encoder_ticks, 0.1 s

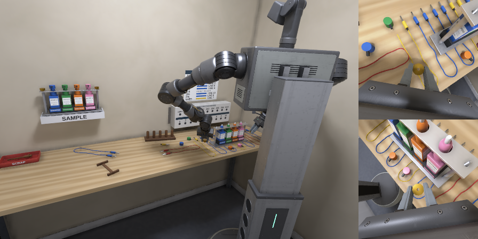R joints 69 29 -108 76 -35 8 -130, 546 -143 917, 4 50 -87, 100 -7 0, 27. L joints 50 48 -111 113 -5 -54 -84, 413 247 887, 49 -12 -86, -25 -97 0, 27. Torso joints 946. Base. Camera -852 495 1477, 94 -4 -33, -2 -100 5
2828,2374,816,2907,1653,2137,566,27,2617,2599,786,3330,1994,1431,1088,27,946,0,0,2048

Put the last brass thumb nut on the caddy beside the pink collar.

2891,2397,833,2959,1599,2152,603,0,2681,2548,839,3365,1764,1389,1283,0,947,0,0,2048
